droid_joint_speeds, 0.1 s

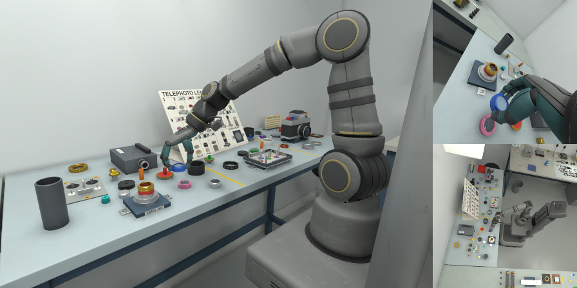R joints 15 6 32 114 36 39 -68, 431 191 78, -1 -1 -100, 50 87 -1, 33, tips 13 16 104, 20 62 105, 5 62 105. Torso joints 462. Base. Camera -101 502 314, 74 -62 -27, -64 -77 2

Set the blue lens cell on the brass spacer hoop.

[-0.67, 0.14, 0.01, -0.21, -0.95, -0.38, 1.62, 0.77, 0.000, 0.000, 0.000, 0.000, 0.000, 0.000, 0.000, 0.000, 0.000, 0.000, 0.000, 0.000, 0.00]
